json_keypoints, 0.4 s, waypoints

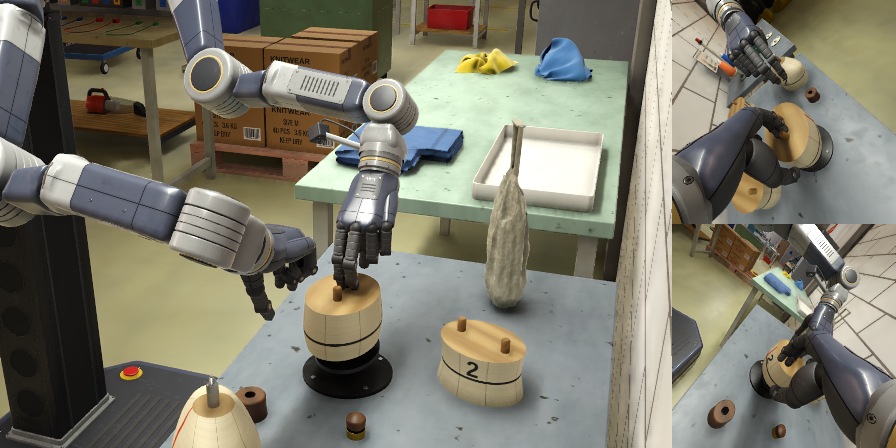R 472 -271 169, 2 31 -95, 6 95 31, 39, tips 15 20 125, 24 74 125, 7 74 125, -10 40 66, -21 39 59. L 528 -119 143, 1 -2 -100, 0 100 -2, 57, tips 14 -11 124, 24 -85 125, 6 -82 125, -10 -41 65, -21 -40 59. Base. Camera 844 -1123 659, -30 87 -39, 95 33 0
{"right": {"points": [469.8, -308.1, 283.5, 470.1, -299.0, 160.3, 473.5, -243.4, 178.4], "thumb": [14.7, 20.0, 124.6], "index": [23.9, 73.6, 125.4], "middle": [6.6, 73.6, 125.3], "ring": [-9.6, 39.8, 66.3], "little": [-21.4, 39.1, 59.5]}, "left": {"points": [526.9, -116.8, 262.9, 528.0, -80.3, 142.3, 528.3, -157.4, 143.6], "thumb": [14.5, -11.4, 124.3], "index": [23.6, -84.6, 125.2], "middle": [6.2, -82.4, 124.6], "ring": [-9.7, -40.7, 65.5], "little": [-20.9, -39.6, 59.0]}, "base": [0.0, 0.0, 0.000]}

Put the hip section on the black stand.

{"right": {"points": [470.1, -308.2, 283.2, 470.3, -299.1, 160.1, 473.7, -243.7, 178.0], "index": [23.7, 72.9, 125.7], "middle": [6.4, 72.8, 125.4], "ring": [-9.6, 39.8, 65.5], "little": [-21.2, 39.1, 59.5]}, "left": {"points": [525.4, -103.2, 254.2, 524.9, -78.6, 130.3, 527.2, -156.6, 139.7], "index": [23.1, -83.1, 125.2], "middle": [6.9, -85.8, 125.5], "ring": [-9.7, -40.7, 65.0], "little": [-21.0, -39.6, 58.6]}, "base": [0.0, -0.1, 0.000]}
